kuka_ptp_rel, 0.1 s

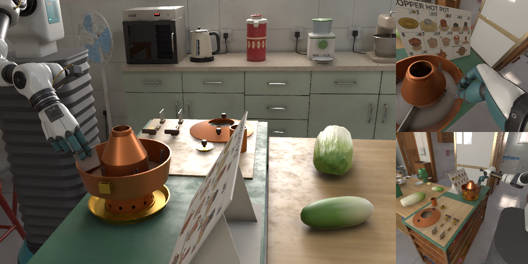R joints 17 55 66 45 -52 41, 478 -673 183, 26 21 -94, 62 -78 0, 0, tips 14 39 124, 23 51 125, 6 54 124, -10 43 56, -22 41 51. Torso joints 444. Base. Camera 928 -1491 567, -18 92 -36, 98 18 -4

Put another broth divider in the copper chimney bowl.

PTP_REL {A1 -0.58, A2 0.30, A3 -0.07, A4 1.02, A5 1.05, A6 0.24}
